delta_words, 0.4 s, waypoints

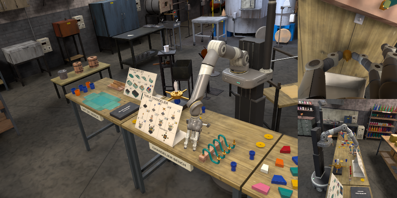R 185 1055 1345, -3 100 -4, -55 -5 -83, 21, tips 0 -24 175, 30 99 175, 0 20 176, -30 108 171. Base. Camera 1958, -6 46 89, 99 14 0

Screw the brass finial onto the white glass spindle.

R right 12 up 47 away 65 ccw 7 close 15t500523490i500500500m500467484r500501500 B500500500
